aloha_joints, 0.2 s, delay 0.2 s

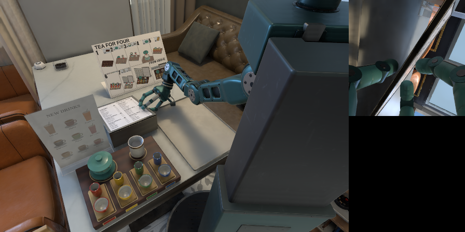R joints -29 45 46 28 -106 -84, 406 395 68, -58 73 -37, 1 46 89, 26, tips 0 -21 152, 19 11 152, -18 11 153. Torso joints 579. Base. Camera -340 218 726, 72 2 -69, 4 -100 2
[-0.513, 0.781, 0.811, 0.485, -1.853, -1.473, 0.18, 0.000, -0.021, 0.152, 0.019, 0.011, 0.152, -0.018, 0.011, 0.153, 0.579, 0.000, 0.000, 0.000]

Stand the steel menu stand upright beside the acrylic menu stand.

[-0.548, 0.738, 0.757, 0.671, -1.733, -1.452, 0.18, 0.000, -0.021, 0.153, 0.019, 0.011, 0.152, -0.018, 0.011, 0.153, 0.579, 0.000, 0.000, 0.000]
